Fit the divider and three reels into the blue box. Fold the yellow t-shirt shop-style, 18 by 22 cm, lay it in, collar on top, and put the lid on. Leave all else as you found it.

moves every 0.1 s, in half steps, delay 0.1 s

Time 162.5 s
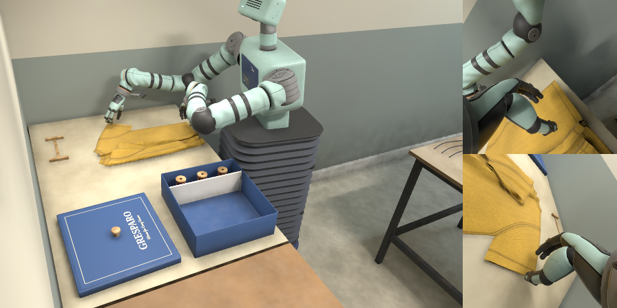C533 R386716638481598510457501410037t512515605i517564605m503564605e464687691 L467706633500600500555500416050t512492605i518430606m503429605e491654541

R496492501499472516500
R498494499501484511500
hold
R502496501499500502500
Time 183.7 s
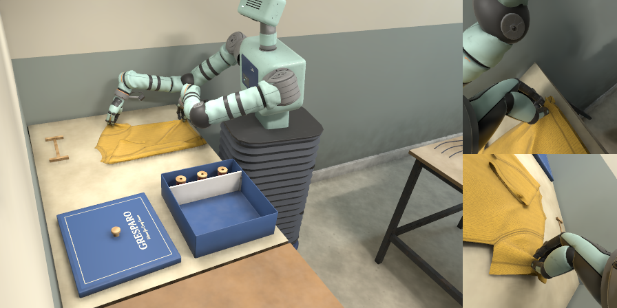C533 R385719637477597509466500406000t514536602i518547604m503548605e463687689 L460719657500600500551499414000t513465603i516452605m503453605e487663566

R508482488499496502500 L503484499501498503500
R509478486499494502500 L501482496
R509478484500492500500 L504482495502500501500
R508476481500490500500 L504482495
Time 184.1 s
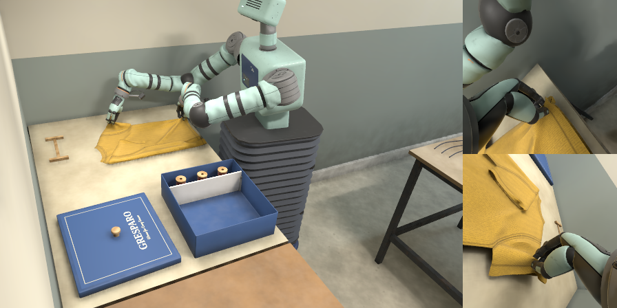C533 R385717635477597508469500405000t514536602i518547604m503548605e463686689 L460717656499600500552500415000t513465603i516452605m503453605e487662565

R508474480500490500500 L502482494502500501500
R510474480502490501500 L502480492501500503500
R510472480502490501500t501514494 L505480491501500503500
R511468478500488500500 L505482491502500501500
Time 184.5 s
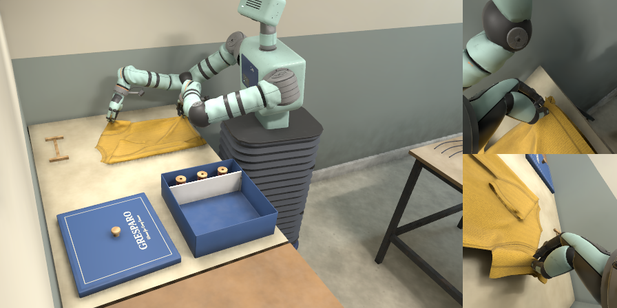C533 R387712630476597506476501403000t514536602i518547604m503548605e461684687 L460714655499600501552502415000t513465603i516452605m503453605e486661563

R512468476499488502500 L505484491502500501500
R512468474501488503500i499489496 L505484489502500501500
R514468475502488501500 L506486487502500501500
R514466475500486500500i498488495 L506488487502500501500
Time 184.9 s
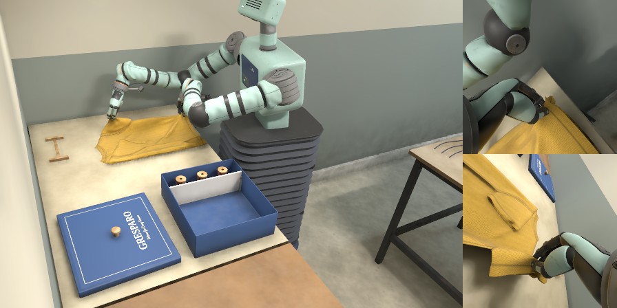C533 R389705625474597505486501401000t514536602i519547604m503548605e459682685 L460710653498600503552504415000t513465603i516452605m503453605e486659560

R513466473500486500500t501515493m500494497 L508490488501500503500
R515468473502486501500 L508492488501500503500
R515470473501486503500 L508492488502500501500
R517474474501486503500t502515494 L508494488502500501500
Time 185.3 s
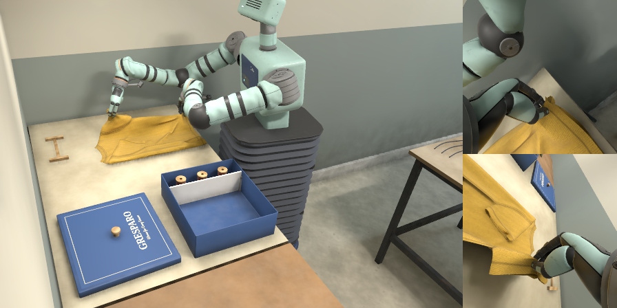C533 R392698619473596503497502400000t513536602i516547604m503548604e456679682 L461709650497600504552505415000t513465603i516452605m503453605e487659557

R517480474501486503500 L510498488504500501500
R517494474500484500500 L508500488
R517506474500484500500 L507502490502500501500
R517514474499486502500t502515493i500487495 L509504490
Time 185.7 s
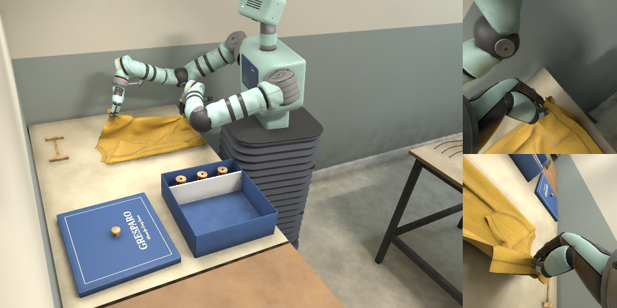C533 R394696613472596500509503400000t513536602i516548605m503548604e455676679 L463709648496600506552508415000t513465603i516452605m503453605e488660553

R518520474501486503500 L509504490501500503500
R518524476501486503500m501494498 L507506492503500503500
R518524476499486502500 L506508494
R518524476499486502500 L508510494502500501500
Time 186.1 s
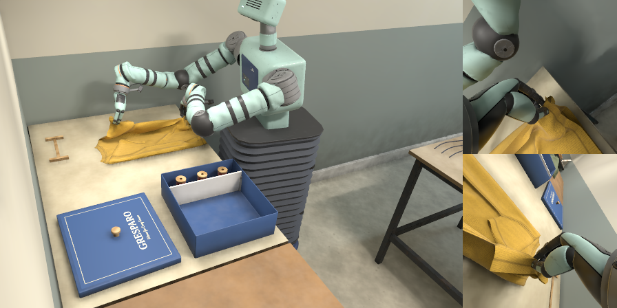C533 R398702607471596497520503402000t513536603i516548605m503548605e456678676 L464711646495600508552510415000t513465603i516452605m503453605e490663551

R517524478501488503500t502516493m501494497 L508510494
R517524480502488501500 L506510495501500503500
R517522480500488500500 L506510495
R517520480499488502500 L505510497502500501500
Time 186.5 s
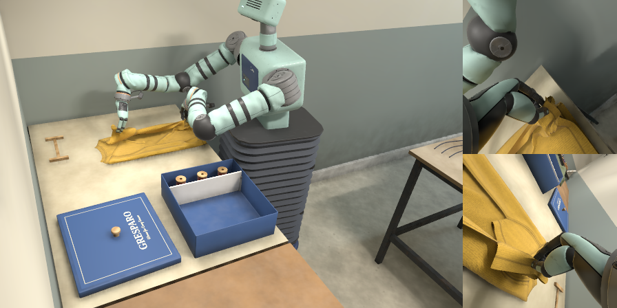C533 R401708602471596495529504404000t513536603i516548605m504547605e458679673 L465713645494599509552511415000t513465603i516452605m503453605e492665549

R516520482499488502500i501486494 L504510499
R515520484499490502500 L504510499502500501500
R514518483501492503500m500493497 L504510499501500503500
R513516485502492501500 L504510499501500503500
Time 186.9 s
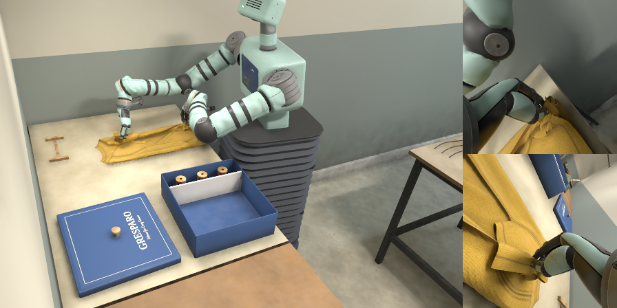C533 R404713598470595492537504407000t515536603i519548605m504547605e459680670 L465716645493599510552512415000t513465603i516452605m503453605e493668549

R512514487500492500500 L504510499
R512512489499492502500 L503508499502500501500
R509512490499494502500 L502506501
R506506495500496500500
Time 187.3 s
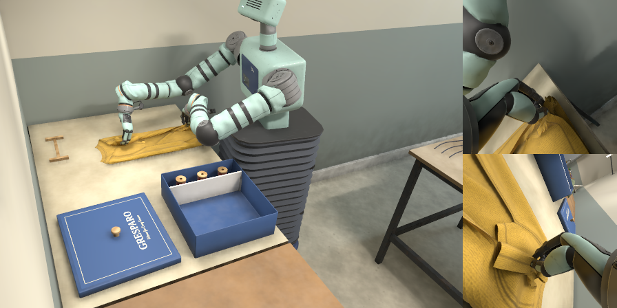C533 R406717595470595491543505410000t515536603i519547605m504547605e460681667 L465719645493599512551514415000t513465603i516452605m503453605e495670548

R504498499
hold
hold
hold
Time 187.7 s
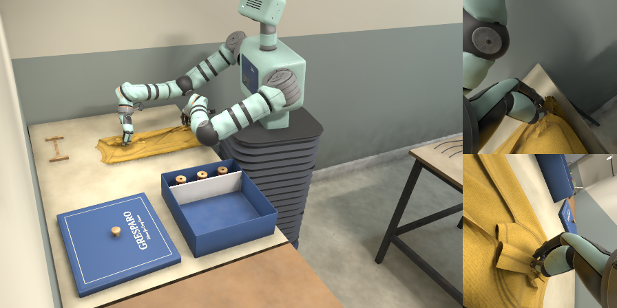C533 R406718595470595491544505410000t515536603i519548605m504547605e460681667 L465719645493599512551514415000t513465603i516452605m503453605e495671548

L502490501
L502484501502502501500
L503478499
L503472499504500501500
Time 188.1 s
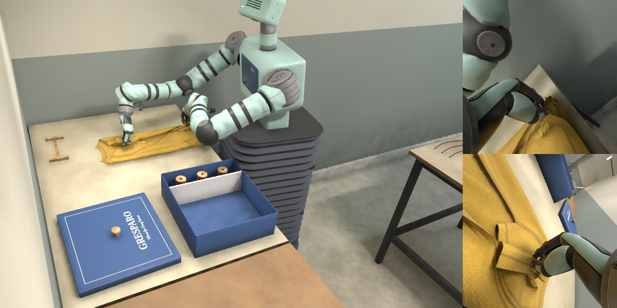C533 R406718595470595490544505410000t515536603i519548605m504547605e460681667 L465717645493599512551515415000t513465603i516452605m503453605e494670548

L503468499503500503500
L506468495503500503500
L507472492504500501500
L507476490506500502500
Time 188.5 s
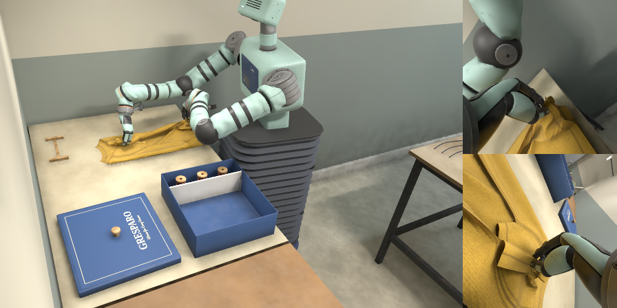C533 R406718595470595490544505410000t515536603i519548605m504547605e460681667 L466712644491599515551517415000t513465603i516452605m503453605e494668546

L510482488505500504500
L512490483503500503500
L512498481504500501500
L512504481504500501500
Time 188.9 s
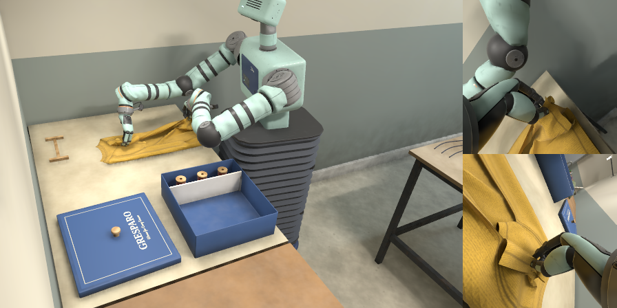C533 R406718595470595490544505410000t515536603i519548605m504547605e460681667 L467708641489598518550521416000t513465603i516452605m503453605e496667542

L512512483503500503500
L510516486503500503500
L509518492
L505520497
